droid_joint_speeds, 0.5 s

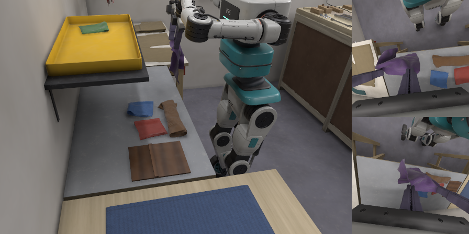R joints 102 83 -85 135 -76 81 51, 348 -251 279, 20 28 -94, -6 96 28, 2. L joints 94 4 -79 103 89 -85 -81, 350 -124 278, 8 -28 -96, 2 96 -28, 2. Torso joints 404. Base. Camera 657 1172 756, -19 -80 -56, -97 22 1

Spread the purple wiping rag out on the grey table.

[0.02, -0.03, 0.02, 0.00, 0.02, 0.04, 0.07, 1.00, 0.02, 0.00, 0.01, 0.01, 0.01, -0.02, -0.02, 1.00, 0.000, 0.000, 0.000, 0.000]
